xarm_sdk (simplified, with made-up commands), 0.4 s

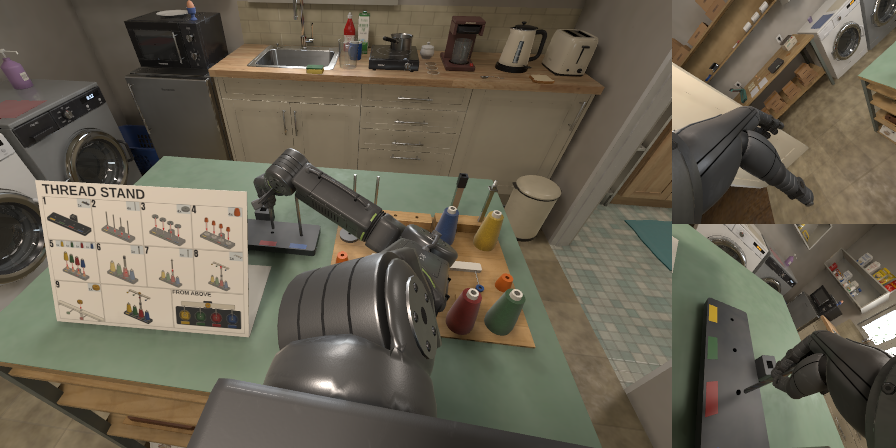R 338 -667 121, 5 -19 -98, 76 -63 16, 0, tips 12 34 103, 20 40 104, 6 48 106, -8 33 49, -17 32 45. L 447 158 468, 0 0 -100, -100 0 0, 81, tips 13 10 103, 18 -89 104, 3 -90 105, -11 -90 102, -24 -88 86. Base. Head -80 42. Camera 67 -84 617, 13 -73 -67, -98 -17 0
right.set_servo_cartesian([338.0, -667.0, 121.1, 170.5, 6.5, 49.6])
right.set_gripper_position(0)
right.move_thumb(12.4, 33.7, 103.4)
right.move_index(19.6, 39.9, 104.5)
right.move_middle(5.8, 47.9, 106.0)
right.move_ring(-7.8, 33.3, 49.3)
right.move_little(-17.1, 32.1, 45.5)
left.set_servo_cartesian([446.9, 157.7, 468.4, 179.9, 0.1, -89.9])
left.set_gripper_position(850)
left.move_thumb(12.7, 10.3, 103.3)
left.move_index(17.7, -89.0, 104.3)
left.move_middle(3.3, -89.5, 105.2)
left.move_ring(-10.5, -90.1, 102.1)
left.move_little(-23.7, -87.9, 85.7)
base.move(0.0, 0.0, 0.0)
head.move(-80.0, 42.1)

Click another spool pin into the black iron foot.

right.set_servo_cartesian([342.4, -662.0, 118.2, 170.5, 6.5, 50.4])
right.move_thumb(13.9, 39.4, 101.4)
right.move_index(18.5, 36.8, 104.0)
right.move_middle(5.7, 45.2, 104.8)
right.move_ring(-7.9, 33.4, 49.2)
right.move_little(-16.6, 32.0, 45.7)
left.set_servo_cartesian([446.7, 157.5, 468.5, 180.0, 0.0, -89.9])
